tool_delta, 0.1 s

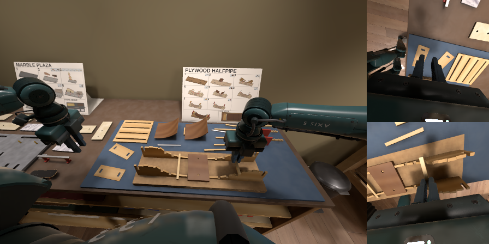R 188 417 272, 0 100 0, 100 -1 -5, 7. L -360 371 292, 0 100 0, 6 0 100, 18. Base. Head 15 41. Camera 1383, 0 66 75, 100 0 0

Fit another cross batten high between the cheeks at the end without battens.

R500500504500500500493 L500500500 B500500500
